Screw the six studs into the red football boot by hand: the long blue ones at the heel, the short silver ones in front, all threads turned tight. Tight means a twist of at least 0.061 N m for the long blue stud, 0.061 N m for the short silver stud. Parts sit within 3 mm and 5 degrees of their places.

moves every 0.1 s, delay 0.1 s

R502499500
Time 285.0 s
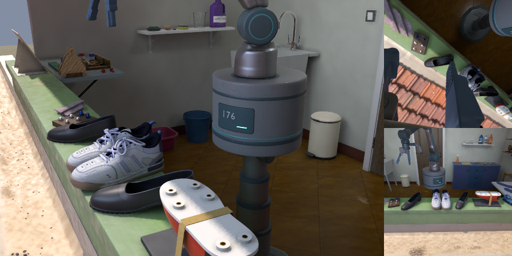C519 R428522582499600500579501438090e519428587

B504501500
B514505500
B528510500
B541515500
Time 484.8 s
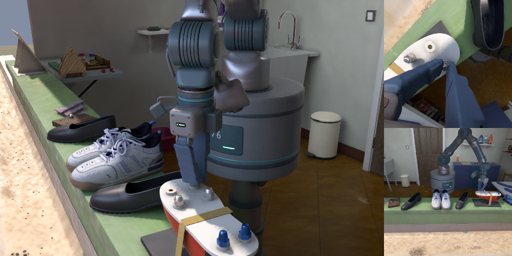C519 R499582413501600502554498584012e519451476

R502499498499559502500
R501499498499559502500
R500500497499560501500
R499500498499560500500
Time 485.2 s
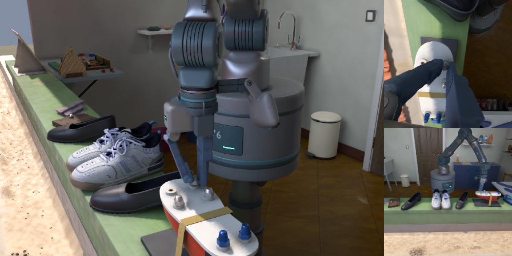C519 R500582411500600500599500513012e519451476

R498500498500559500500
R497500499500559501500
R497500499500559501500
R496500500500559501500
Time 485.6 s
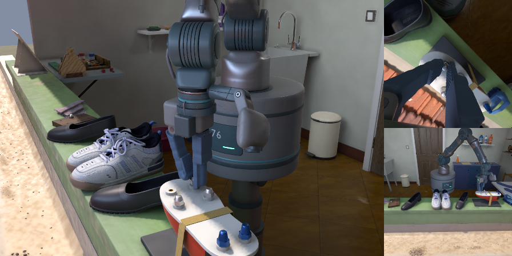C519 R499582410501600500574500433012e519451475

R496500501500560501500
R496500502500560502500
R496500503500559501500
R496500504500559501500
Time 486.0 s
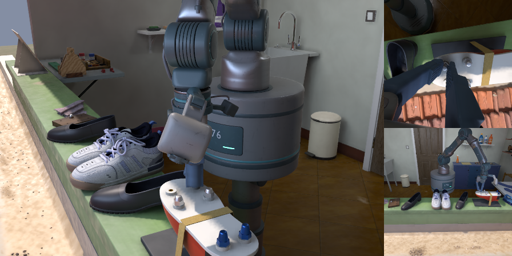C519 R497582409500600499496499400012e518452475

R497500504501559501500
R498500505501559501500
R498500505501558501500
R499500505501548500500
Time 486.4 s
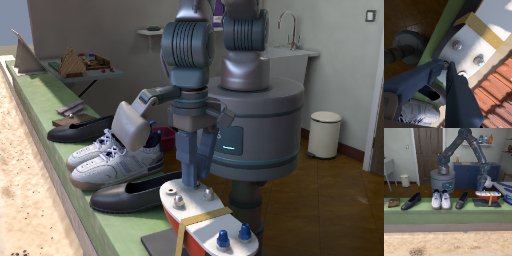C519 R496582410500600499421499439012e517451475

R500500504501534500500
R500500503501518500500
hold
hold
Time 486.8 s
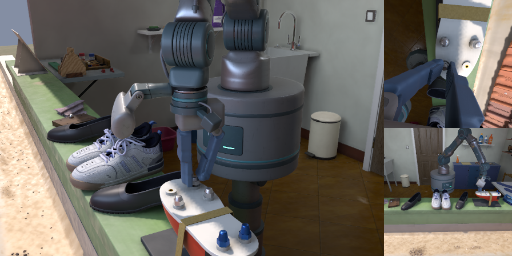C519 R496582411500600499403500477012e517451476

hold
R500500502501500500512
hold
hold
hold
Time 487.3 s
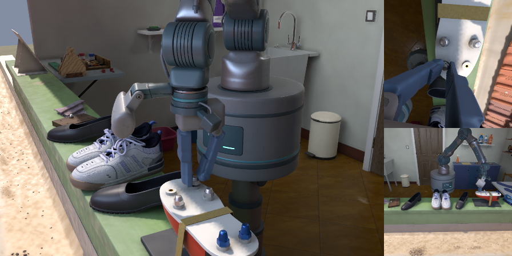C519 R496582411500600500403500478018e517451476

hold
hold
R500498501500495500500
R498498500500488500500
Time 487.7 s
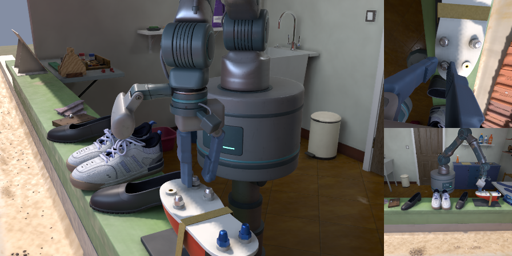C519 R496583411500600500403500477024e517451475

R498497498500473499500
R500497497500455499500
R503498497499443499500
R505498497499439499500
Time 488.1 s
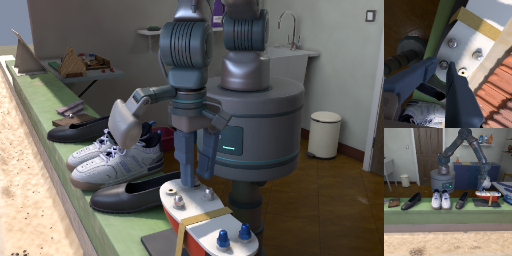C519 R496582410500600500433500426024e517452475

R505498499499439500500
R505499500499439500500
R506499501500439499500
R506499502500439499500
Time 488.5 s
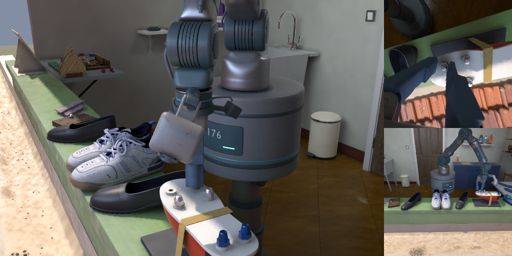C519 R498582409500600500505500400024e518452475

R505499504500440499500
R504498505500440499500
R503498506500439499500
R503499507500439499500
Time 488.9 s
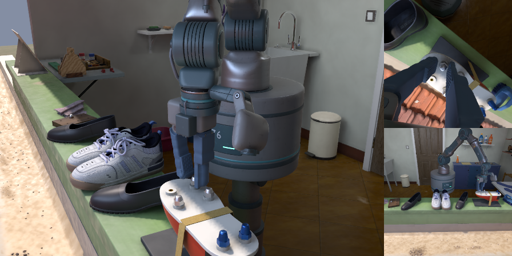C519 R500582410500600500587500451024e520451475

R501499507500439499500
R500499507500439499500
R498499507500439499500
R497499507500440499500
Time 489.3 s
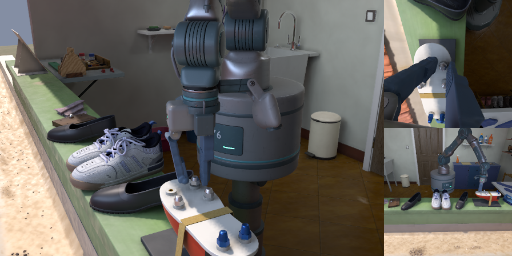C519 R501582412500600500596500527024e520450476

R496498506500440500500
R496498505500439500500
R496499504500439500500
R495499503500439499500
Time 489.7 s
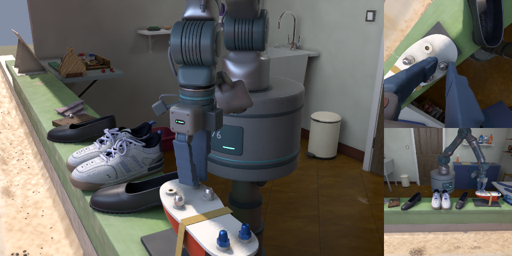C519 R499582414500600500540500592024e519449477

R494499502500439499500
R494499500500439500500
R495499499500448500500
R498499497500462500500
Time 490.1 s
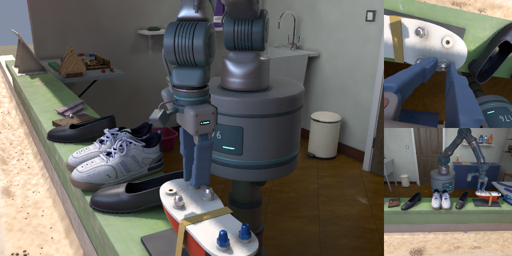C519 R497582414500600500454500589024e518450477

R500500498500478500486
hold
R501500501
R500500501499500500500
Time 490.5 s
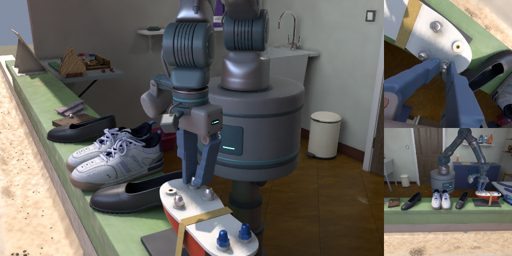C519 R497583413500600501432500573013e517451476

R500500501499500500496
hold
hold
hold
hold
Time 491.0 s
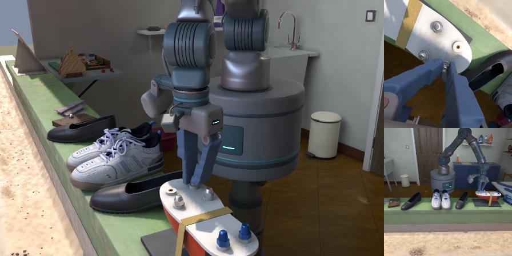C519 R497583413500600500432500573012e518451476

R501500502500512500500
R501500503500526500500
R503500503499542500500
R503500503499554500500
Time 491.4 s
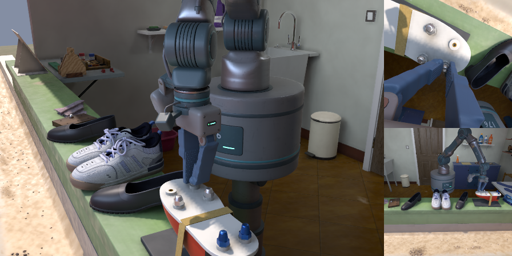C519 R497583413500600500451500587012e518451476

R504500502500559500500
R504499501500560500500
R504499501500560500500
R503499500500560501500
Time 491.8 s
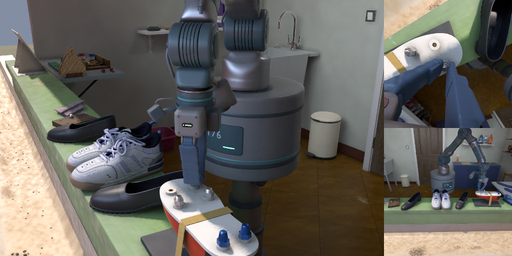C519 R499583413500600500534500594012e518450476

R503499499500560501500
R502499499500559501500
R502499498499559500500
R501499498499559501500
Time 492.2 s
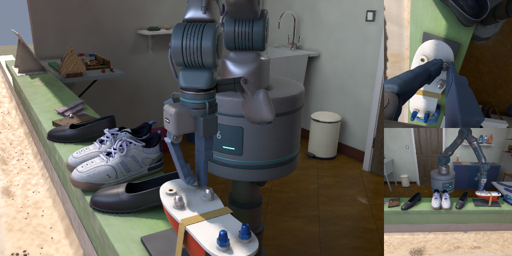C519 R500583412500600501594500534012e519451476

R500499498499560501500
R499499498499560501500
R498499498500559501500
R498499499500559501500
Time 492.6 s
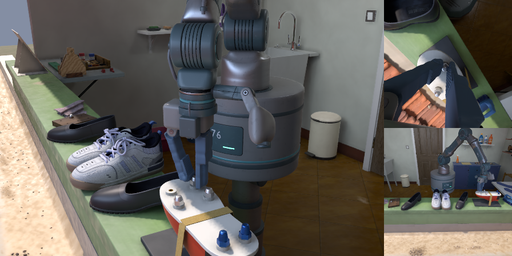C519 R499583410501600500586500450012e519451475

R497499499500559501500
R497499500500559501500
R497499501500559502500
R496499502501560502500
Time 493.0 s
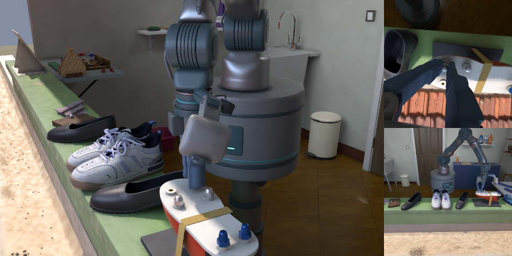C519 R498583409501600500517500402012e518452475

R497499503501560501500
R497499503501559501500
R497499504501559501500
R498499504501557501500
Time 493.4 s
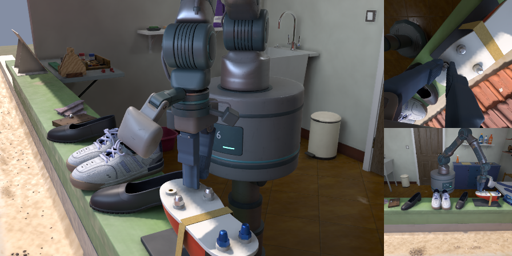C519 R497583410500600500436500423012e517452475

R499499504501547501500
R499499504501535500512
R500499503501519500500
hold
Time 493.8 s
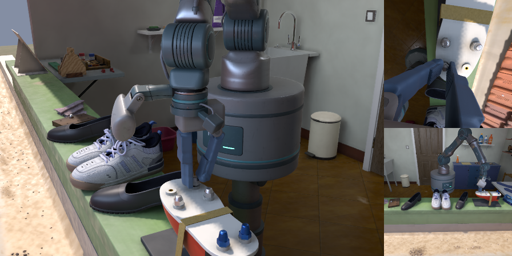C519 R496583411500600500403500476012e517451475

hold
hold
hold
R500499501500498500500
R499498500500491500500
